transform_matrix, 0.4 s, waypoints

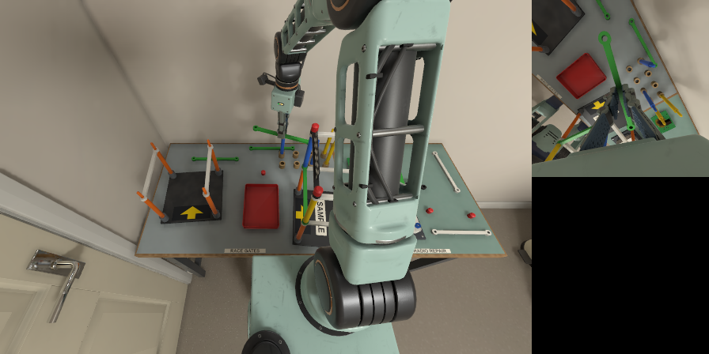R 525 76 264, 0 0 -100, 94 -34 0, 11. Base. Head 0 57. Camera -10 135 807, 54 0 -84, 0 -100 0
matrix: 0.340 0.940 0.001 0.525 0.940 -0.340 -0.001 0.076 0.000 0.001 -1.000 0.264; gripper: 0.011
base: 0.000 0.000 0.000
head: -0.002 1.002

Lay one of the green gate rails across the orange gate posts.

matrix: 0.340 0.940 0.002 0.525 0.940 -0.340 -0.001 0.076 0.000 0.002 -1.000 0.264; gripper: 0.000
base: 0.000 0.058 0.000
head: -0.003 1.000
